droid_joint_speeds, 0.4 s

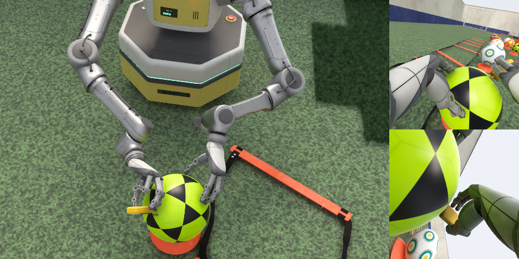R joints 71 23 -78 63 127 32 -100, 907 21 264, 97 0 -26, 15 81 56, 49, tips 13 17 134, 25 83 136, 6 82 136, -11 45 63. L joints 44 40 -51 95 9 -58 119, 794 155 238, 47 -53 -70, -79 -61 -6, 104, tips 9 11 132, 25 -113 135, 7 -116 135, -11 -108 131. Torso joints 17. Camera 1553 205 1405, -64 -5 -76, -14 99 5

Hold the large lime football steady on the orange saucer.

[0.02, 0.15, -0.03, 0.31, 0.23, 0.11, -0.21, 0.33, -0.003, -0.013, 0.000, 0.000, 0.022, -0.001, -0.001, 0.022, -0.003, 0.000, 0.001, 0.013, -0.01, 0.04, 0.02, 0.07, 0.03, -0.04, -0.01, 0.00, 0.000, 0.000, 0.000, 0.000, 0.000, 0.000, 0.000, 0.000, 0.000, 0.000, 0.000, 0.000, 0.000]
